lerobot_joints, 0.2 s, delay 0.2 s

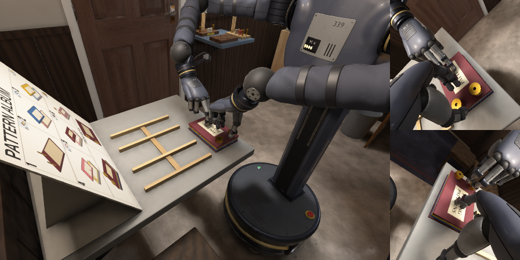R joints 93 53 -116 105 124 -40 -65, 454 -155 37, 2 5 -100, -4 100 5, 96, tips 15 -12 123, 24 106 124, 6 106 126, -10 41 66, -21 39 60. L joints 93 29 -110 104 105 -38 -27, 449 -9 67, 1 1 -100, 2 100 1, 38, tips 16 -20 124, 24 -73 126, 6 -73 125, -10 -40 66, -21 -39 59. Torso joints 691. Base. Camera 800 366 451, -42 -67 -61, -86 51 4
{"right_j1.pos": 92.6, "right_j2.pos": 53.5, "right_j3.pos": -116.2, "right_j4.pos": 104.9, "right_j5.pos": 123.6, "right_j6.pos": -40.0, "right_j7.pos": -64.7, "right_grip.pos": 100, "right_thumb_x.pos": 15.1, "right_thumb_y.pos": -12.1, "right_thumb_z.pos": 123.0, "right_index_x.pos": 23.7, "right_index_y.pos": 105.6, "right_index_z.pos": 124.3, "right_middle_x.pos": 5.9, "right_middle_y.pos": 106.3, "right_middle_z.pos": 125.8, "right_ring_x.pos": -9.8, "right_ring_y.pos": 40.6, "right_ring_z.pos": 65.9, "right_little_x.pos": -21.5, "right_little_y.pos": 39.1, "right_little_z.pos": 59.6, "left_j1.pos": 93.0, "left_j2.pos": 29.3, "left_j3.pos": -109.7, "left_j4.pos": 103.5, "left_j5.pos": 104.6, "left_j6.pos": -37.6, "left_j7.pos": -27.2, "left_grip.pos": 40, "left_thumb_x.pos": 15.6, "left_thumb_y.pos": -20.0, "left_thumb_z.pos": 124.2, "left_index_x.pos": 23.8, "left_index_y.pos": -73.3, "left_index_z.pos": 125.7, "left_middle_x.pos": 5.8, "left_middle_y.pos": -73.5, "left_middle_z.pos": 125.3, "left_ring_x.pos": -9.9, "left_ring_y.pos": -40.3, "left_ring_z.pos": 65.9, "left_little_x.pos": -21.0, "left_little_y.pos": -39.4, "left_little_z.pos": 59.4, "t1.pos": 690.9, "forward.pos": 0.0, "left.pos": 0.0, "turn_left.pos": 0.0}

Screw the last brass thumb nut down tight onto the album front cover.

{"right_j1.pos": 94.8, "right_j2.pos": 51.2, "right_j3.pos": -120.0, "right_j4.pos": 104.2, "right_j5.pos": 122.5, "right_j6.pos": -39.5, "right_j7.pos": -62.6, "right_grip.pos": 100, "right_thumb_x.pos": 15.2, "right_thumb_y.pos": -11.4, "right_thumb_z.pos": 123.6, "right_index_x.pos": 23.9, "right_index_y.pos": 105.0, "right_index_z.pos": 124.7, "right_middle_x.pos": 5.4, "right_middle_y.pos": 99.0, "right_middle_z.pos": 127.6, "right_ring_x.pos": -9.8, "right_ring_y.pos": 40.6, "right_ring_z.pos": 66.1, "right_little_x.pos": -21.1, "right_little_y.pos": 39.2, "right_little_z.pos": 59.1, "left_j1.pos": 102.1, "left_j2.pos": 27.4, "left_j3.pos": -120.6, "left_j4.pos": 113.3, "left_j5.pos": 71.6, "left_j6.pos": -28.8, "left_j7.pos": 29.2, "left_grip.pos": 40, "left_thumb_x.pos": 15.6, "left_thumb_y.pos": -20.0, "left_thumb_z.pos": 124.2, "left_index_x.pos": 23.7, "left_index_y.pos": -73.7, "left_index_z.pos": 125.6, "left_middle_x.pos": 5.8, "left_middle_y.pos": -73.6, "left_middle_z.pos": 125.3, "left_ring_x.pos": -10.0, "left_ring_y.pos": -40.4, "left_ring_z.pos": 65.8, "left_little_x.pos": -21.5, "left_little_y.pos": -39.5, "left_little_z.pos": 58.8, "t1.pos": 687.0, "forward.pos": 0.0, "left.pos": 0.0, "turn_left.pos": 0.0}
